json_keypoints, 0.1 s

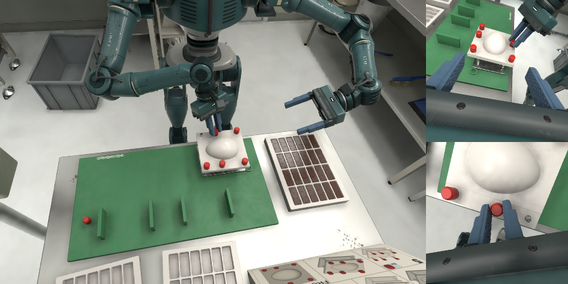R 411 0 101, 33 20 -92, 53 -85 1, 18. L 459 223 206, 7 -92 -38, -100 -8 1, 90. Base. Camera 887 -111 759, -54 12 -83, 13 99 6
{"right": {"points": [370.8, -24.4, 212.0, 400.6, 15.6, 101.2, 420.7, -16.3, 101.6]}, "left": {"points": [450.9, 333.6, 251.6, 404.9, 218.2, 207.3, 514.0, 227.3, 205.7]}, "base": [0.0, 0.0, 0.000]}

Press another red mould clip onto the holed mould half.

{"right": {"points": [372.4, -24.1, 208.7, 405.9, 7.9, 97.6, 416.6, -9.0, 97.7]}, "left": {"points": [452.2, 333.7, 250.7, 406.2, 218.2, 206.5, 515.3, 227.4, 204.7]}, "base": [0.1, 0.0, 0.000]}
